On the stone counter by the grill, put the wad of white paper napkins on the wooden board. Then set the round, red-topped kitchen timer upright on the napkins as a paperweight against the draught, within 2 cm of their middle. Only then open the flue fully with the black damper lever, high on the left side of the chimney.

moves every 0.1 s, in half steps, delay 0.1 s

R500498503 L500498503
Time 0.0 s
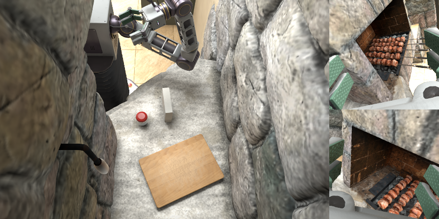C565 R333682417556511418417508444112e256766456 L475684411411518458460511591112e546771447

E500510
E501534
E502560
E503574
E503564
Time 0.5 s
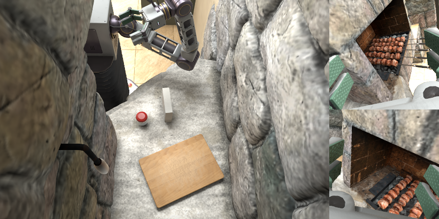C565 R333682417556511418417508444112e256766456 L475684411411518458460510591112e546771447

hold
hold
hold
hold
hold
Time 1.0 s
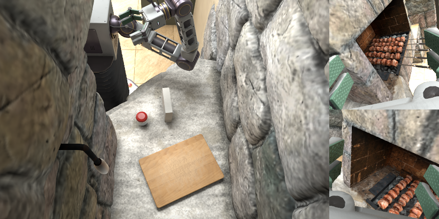C565 R333682417556511418417508444112e256766456 L475684411411518458460510591112e546771447

hold
hold
hold
R499494504
R499488504e500492500 Le495502496
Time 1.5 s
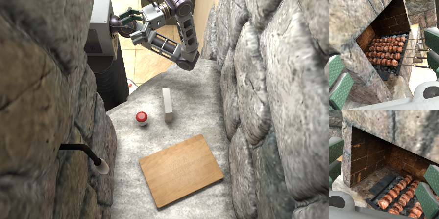C565 R333682417556511418417508444112e256766456 L475684411411518458460510591112e546771447

R499482502e501488498 Le492504494
R499478502e502484497 Le489504494
R500476503e502480497 L499502502e489506494
R499472504e500474497 Le487504494
R499468504e500472500 Le487504494
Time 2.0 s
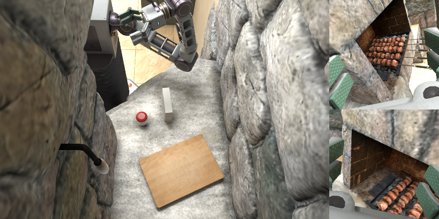C565 R333677417556511418417508444112e256761456 L475684411411518458460511591112e544771446

R500464503e500466500 Le484502495
R500460503e501464498 Le481504495
R500458503e501462498 Le478504498
R500456503e502460497 Le477504500
R500454503e501458498 L499500502e476504501
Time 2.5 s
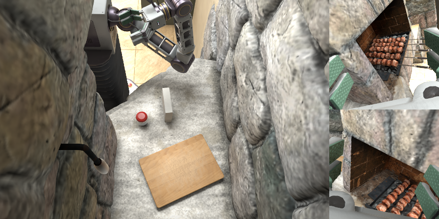C565 R333666416556511418417508444112e256749456 L475684411411518458460511591112e538772445

R499454504e500458500 Le475502503
R499454504e500458500 Le473500505
R500454503e501458498 Le472500506
R500454503e501458498 Le473500509
R500456503e501460498 Le473498512
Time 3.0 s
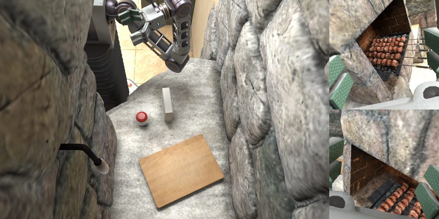C565 R333655416556511418417508444112e256739456 L475684411411518459460511591112e532773446

R500458503e502464497 Le473498512
R500460503e502466497 L500498503e473498512
R499464504e502470497 Le476496511
R499468504e501472498 Le480496509
R500472503e500476500 Le483496509
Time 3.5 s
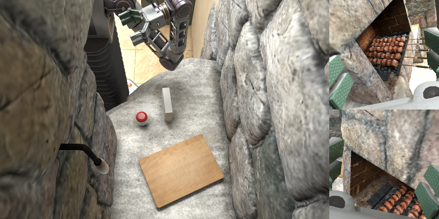C565 R333645417556511418417508444112e256729456 L475684411411518459460511591112e525773449

R500476503e500480500 Le485496509
R500480503e500484500 L500496503e489496507
R500486503e500490500 Le493496505
R500490503e500494500
hold
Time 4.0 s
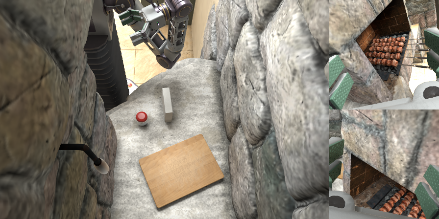C565 R333640416556511418417508444112e256724456 L475684411411518459460511591112e521772451

hold
hold
hold
L502498501500498500500
L509506495503496500500
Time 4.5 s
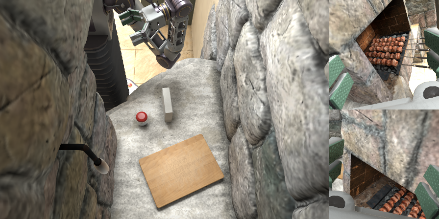C565 R333640416556511418417508444112e256723456 L475684411411518459460511591112e521772451

L520516488507492498500
L537534473512486494500
L549550460516480492500
L556560455519476492500
L560566453520472491500
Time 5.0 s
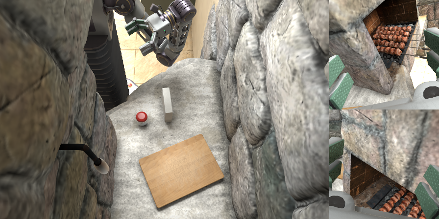C565 R333640416556511418417508444112e256723456 L484693404417526450449504586112e521774456

L559568455521470489500
L556570458521472489500
L554570461521472489500
L550570466523470487500e504506534
L546570470524470489500
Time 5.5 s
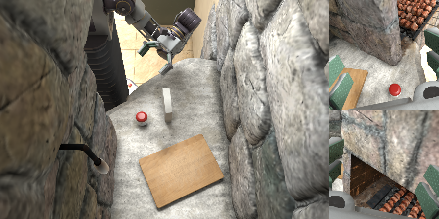C565 R333640416556511418417508444112e256723456 L499713391435544438429494570112e521777468

L543570475523470490500
L539570480521470489500e520488565
L536568483521470489500e537472583
R501498506 L533568488521470489500e536468577
L529568492521470489500e521478555
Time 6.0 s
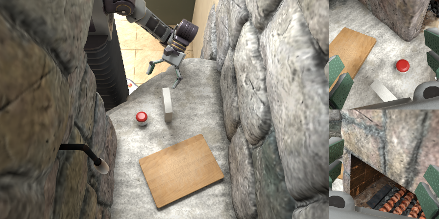C565 R333640416556511418417508444112e256723456 L510733385458563435412489546112e525776483

L524570496521472489500
L518568499521472489500
L515570504523470490500
L513570510523470490500
L510568516521472489500
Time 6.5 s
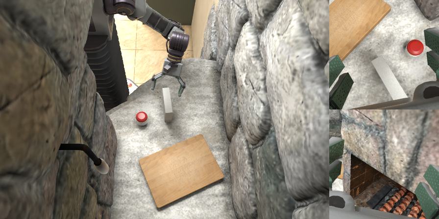C565 R333640416556511418417508444112e256723456 L516753384482579441402491518112e528772494

L508568519521472489500
L504564521520474491500
L501556518519476492500
L500542516515482494500
L499526512509488495500
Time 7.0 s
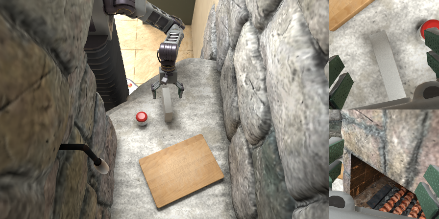C565 R333640417556511418417508444112e256723456 L517771388502590456400499492112e529769500

L499510507
hold
hold
hold
L500498503
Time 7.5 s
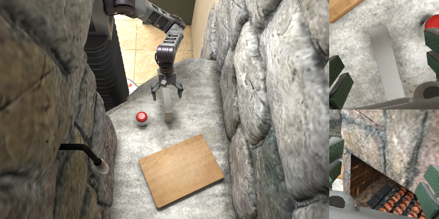C565 R333640417556511418417508444112e256723456 L517773389505590458401500490112e529769501

hold
L500504500500500500464
L502516497
L506534492502500501460
L510554487502500501460e488510506
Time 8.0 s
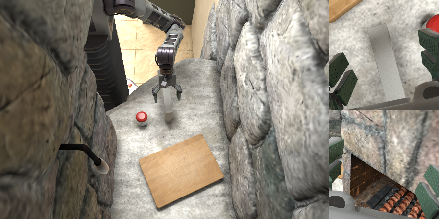C565 R333640417556511418417508444112e256723456 L517776388504591458401500490093e529769501

L511562486500500500473
L508556486
L505544491
L501528496
L501512498
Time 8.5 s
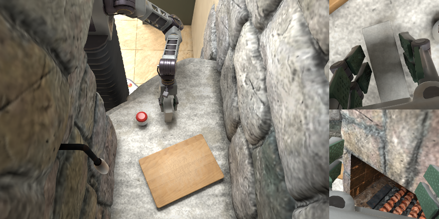C565 R333640416556511418417508444112e256723456 L519790384504591458400500490056e527771503

hold
hold
L500496503499500502460
L500496503499500502460
L500498503500500500460
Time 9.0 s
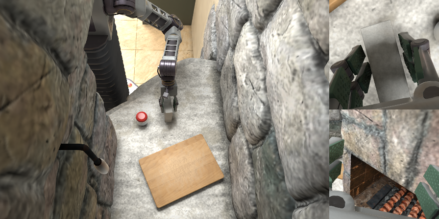C565 R333640417556511418417508444112e256723456 L520791384504591458401499490049e526771503

L499498502500500500460
hold
hold
hold
hold
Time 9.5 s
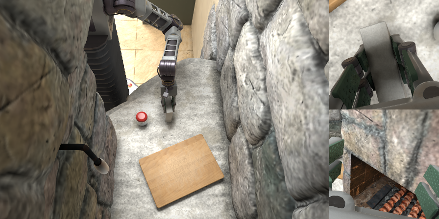C565 R333640417556511418417508444112e256723456 L519791384504591458401500490031e526771503

L501482498
L502466494500500500500
L504446482500502497500
L505436468499506494500
L509444446496512489500
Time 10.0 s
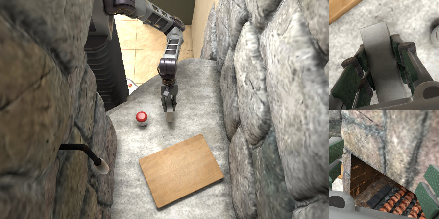C565 R333640417556511418417508444112e256723456 L520782380505591458400502492031e531768496

L511460427494520485500e539468429
L514474412493524479500e537464427
L514486404493526477500e534460428
L516492403490528477500e526462431
L516496403490530477500e515472433
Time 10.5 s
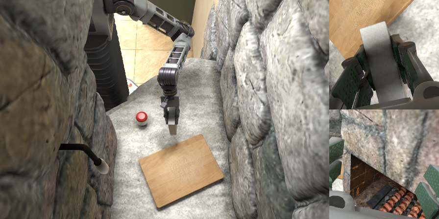C565 R333640416556511418417508444112e256723456 L523777359511587453402518510031e539760480

L514498402489530476500e503480431
L513502400489530476500e493488431
L515506400491530475500e485498432
L514508402491528475500e478504431
L511512402490528477500e474508433
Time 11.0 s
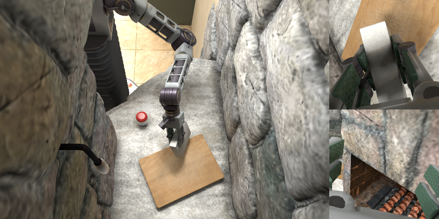C565 R333640417556511418417508444112e256723456 L528778332516581443415540533031e540755462

L511514402489530476500e469508432
L511514409490528477500
L509512418492524478500
L506510438494518482500
L503508461496512489500
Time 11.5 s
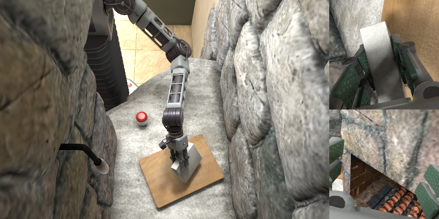C565 R333640416556511418417508444112e256723456 L532782307517573434434558548031e533756445

L500502484497506495500
L497498498
hold
hold
hold
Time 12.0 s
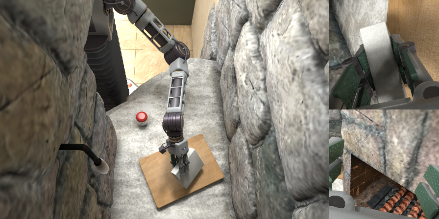C565 R333640417556511418417508444112e256723456 L532783303517571432438561549031e531756442

hold
L500494503
hold
L499494504
hold
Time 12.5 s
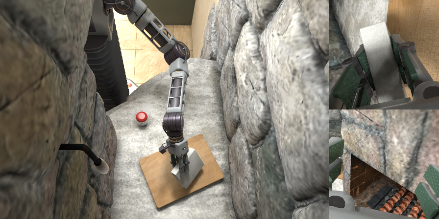C565 R333640416556511418417508444112e256723456 L532783303517571432438561549031e531756442

hold
hold
L502502501
L504508501
L507514498
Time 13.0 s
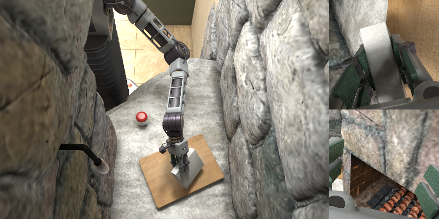C565 R333640417556511418417508444112e256723456 L532784303517572432438561549031e531756442

L507518498
L506516499
L506510499500500500540
L503502500500500500540
L499498502500500500540
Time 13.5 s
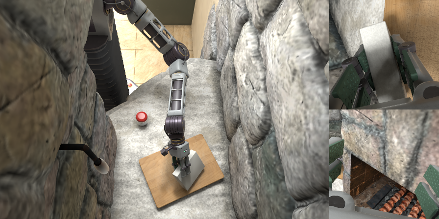C565 R333640416556511418417508444112e256723456 L534788302517572432438561550036e530757442

L498498503500500500540
L499496504500500500540
L500496503500500500532
hold
hold
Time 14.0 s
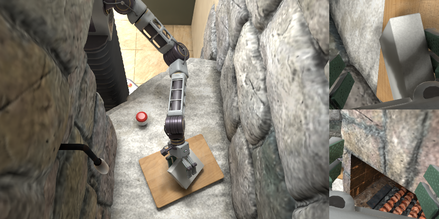C565 R333640417556511418417508444112e256723456 L534788302517572432438561550112e530757441

hold
hold
L496502505
L494510508
L487520513
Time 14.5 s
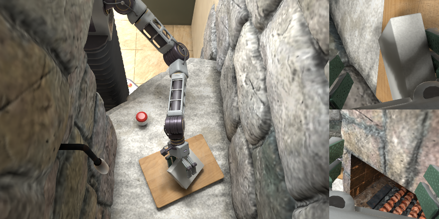C565 R333640416556511418417508444112e256723456 L533789302517572432438561550112e530757442

L484526518
L480528519
L475524521
L470508525
L468490531e500510516
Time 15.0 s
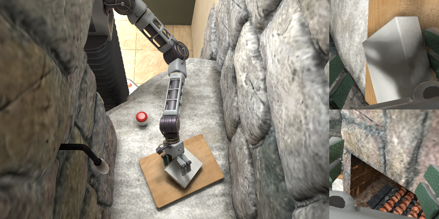C565 R333640417556511418417508444112e256723456 L528796307516572432438561550112e530760445

L464464536
L458450546502496504500
L454446561504490511500
L450454576506486518500
L451466588507482523500
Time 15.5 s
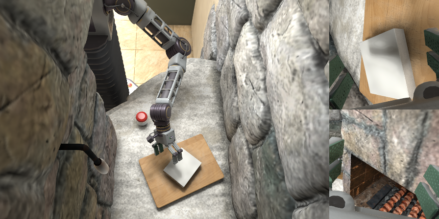C565 R333640417556511418417508444112e256723456 L515786321515574435431556547112e534759455

L452480597509478527500e511506544
L452490600510476529500e507512546
L451496601510476529500e504512549
L451504601510476529500e500516551
L452508600510476529500e495518555
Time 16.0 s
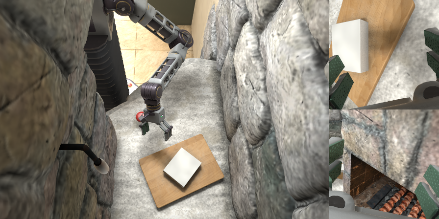C565 R333640417556511418417508444112e256723456 L503783345509581442413535535112e537761466

L451516601510476529500e488524560
L452518600510478529500e482526565
L453522595510478529500
L457524586510480526500
L470520563506486518500
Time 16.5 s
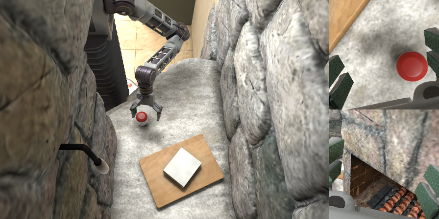C565 R333640417556511418417508444112e256723456 L491788371498586450402508517112e534767484

L481514541504490511500
L491506521503494505500
hold
hold
hold
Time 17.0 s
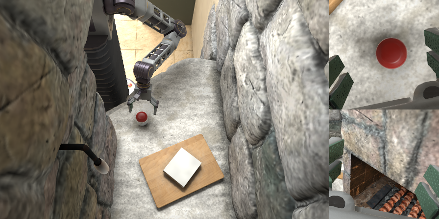C565 R333640416556511418417508444112e256723456 L487790378495588452401500511112e530770493

L498512499500500500483
L495528496500500500474
L493548492
L493560489500500500488
L493562489
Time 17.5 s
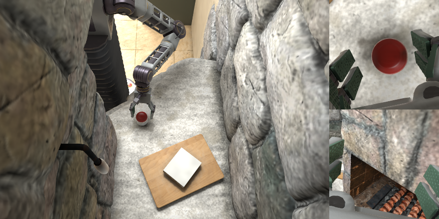C565 R333640417556511418417508444112e256723456 L486798376495588452401500511085e529770493

L495552491
L497534495e486514502
L498516499
L502506501
hold
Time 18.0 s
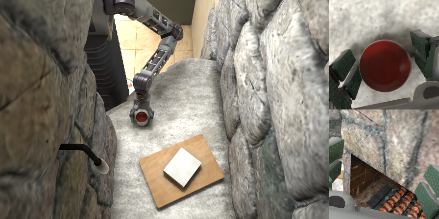C565 R333640417556511418417508444112e256723456 L485809374495588452401500511084e526773493

hold
L500496503500500500460
L500496503500500500460
L502498501499500502460
L502498501499500502460
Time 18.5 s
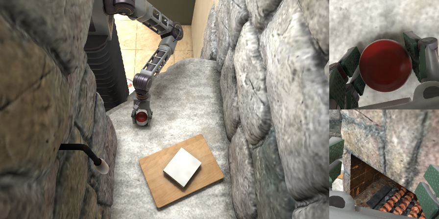C565 R333640416556511418417508444112e256723456 L485809374495588452401500511061e526773493

L502498501500500500490
L502498501500500500490
L502498501500500500490
hold
L500498503
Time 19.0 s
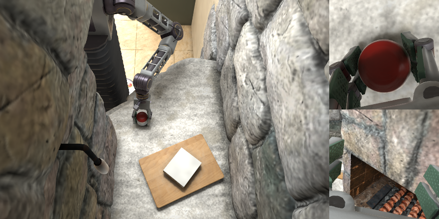C565 R333640417556511418417508444112e256723456 L485809374495588452401500511061e526773493

hold
hold
hold
hold
L503484500
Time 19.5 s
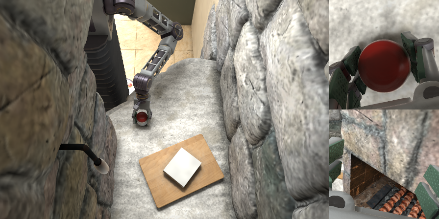C565 R333640416556511418417508444112e256723456 L485809374495588452401500511061e526773493

L505466497
L509438489
L515420481500502500500
L526420467500504500500
L541430451499508502500
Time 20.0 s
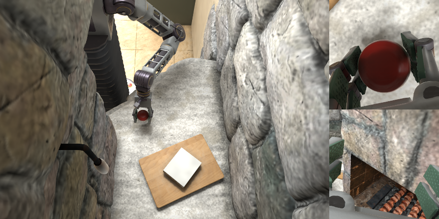C565 R333640417556511418417508444112e256723456 L487796371495588452401500512061e529772488

L552446434499510502500
L561462423500512500500e512484433
L564474418500514500500e506486431
L566478417497514500500
L566482417497512500500
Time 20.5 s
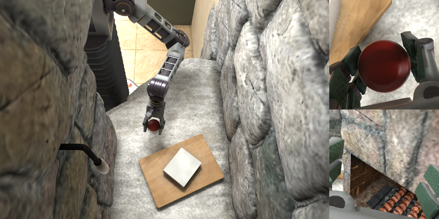C565 R333640416556511418417508444112e256723456 L502786351489588454402499522061e533767471

L566486417497512500500
L564492418498514499500e490482426
L564496418498514499500e482484422
L560502420497512500500
L557506425497512500500
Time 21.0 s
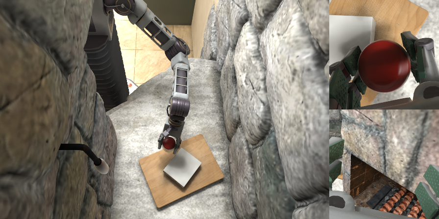C565 R333640416556511418417508444112e256723456 L522784325482588456406499535061e531760448

L552508431498512499500
L548508439498510499500
L541508448498508499500
L528508461498506499500
L516504477
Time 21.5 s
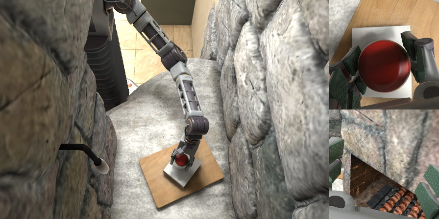C565 R333640416556511418417508444112e256723456 L534787310478588457410499543061e526753434

L506502492
L502498501500500497500
hold
hold
L500504503
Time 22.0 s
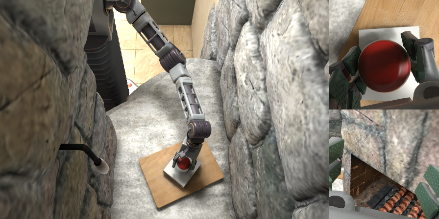C565 R333640417556511418417508444112e256723456 L536788307479588457410500544061e525751430

L500514503
L502522504
L502526504
L502520504
L499512504500500500531
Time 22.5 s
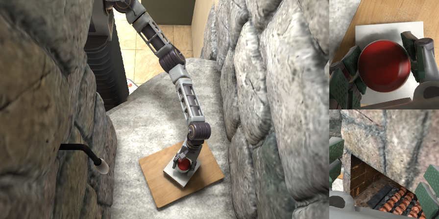C565 R333640416556511418417508444112e256723456 L536793308479588457410500544061e524752430

hold
hold
hold
hold
hold
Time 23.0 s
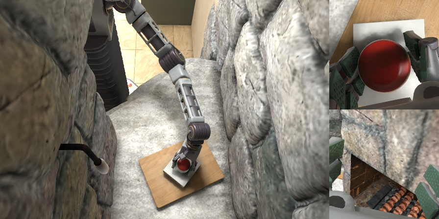C565 R333640417556511418417508444112e256723456 L536795308479588457410500544075e524753430

hold
hold
hold
hold
hold
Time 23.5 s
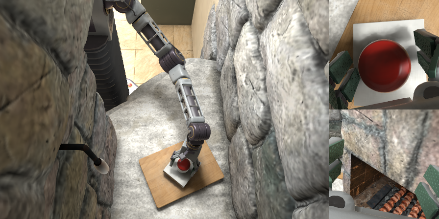C565 R333640417556511418417508444112e256723456 L536795308479588457410500544092e524753430

hold
hold
hold
L501480506e495498496
L503460510500500500497e500496497
